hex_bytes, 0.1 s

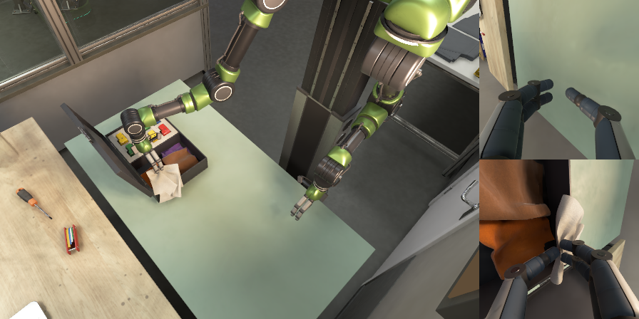R -304 1114 689, 43 77 -47, 52 -64 -57, 0, tips 0 -8 144, 12 9 146, -12 8 146. L 254 1107 491, -49 74 -45, 55 67 50, 18, tips 0 18 145, 12 -17 146, -12 -17 146. Base. Camera 2084, 2 83 55, 100 -3 0

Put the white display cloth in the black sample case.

81379A7DD800800800FFC800800800800800800800800800800800800800800800DA5800800800800800800800800800800800800
